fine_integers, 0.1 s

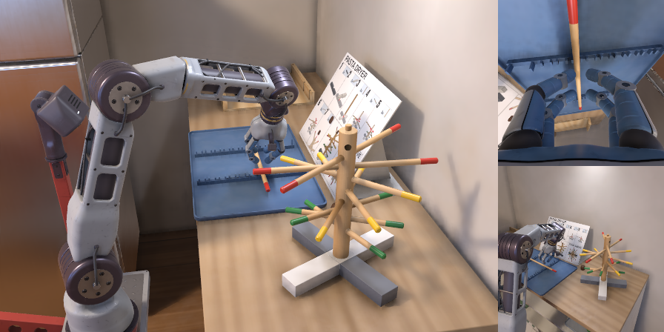R 742 273 79, -12 41 -90, -99 0 14, 14, tips 19 -15 146, 18 15 147, -18 15 147, -18 -15 146. Camera 568 -958 722, 10 87 -48, 99 -13 -4
74206,27269,7857,-20107,20631,5782,1389,1879,-1476,14647,1842,1513,14686,-1842,1492,14664,-1842,-1486,14643

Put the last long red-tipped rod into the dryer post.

74228,27832,7758,-20092,20631,5787,1431,1878,-1493,14652,1842,1544,14697,-1842,1521,14675,-1842,-1461,14661
